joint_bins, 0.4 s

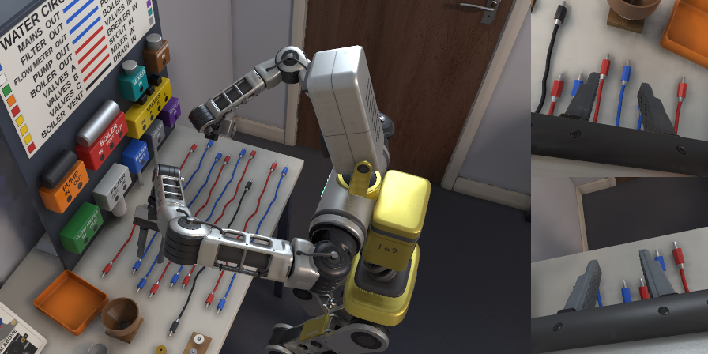R joints 106 25 -119 84 -97 102 -38, 504 -266 96, 0 -64 -77, -100 -1 1, 47. L joints 104 19 -119 82 -93 103 -32, 495 224 87, -2 64 -77, 100 2 -1, 47. Torso joints 349. Base. Camera -33 853 1265, 22 -63 -75, -94 -35 2

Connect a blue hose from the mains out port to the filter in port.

104 103 126 67 121 112 101 66 107 102 125 67 119 116 100 67 128 128 128 128
